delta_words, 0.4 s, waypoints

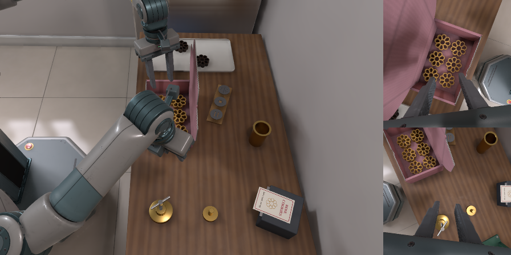R 1 701 362, 19 96 20, 87 -7 -50, 35. L -51 763 663, 8 99 -12, -86 1 -52, 54. Base. Camera 949, 5 85 53, 100 -6 0

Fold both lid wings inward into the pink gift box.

R right 47 up 10 away 52 tipnear 4 ccw 19 tipleft 3 L right 27 up 61 away 91 cw 20 close 4 B501501500
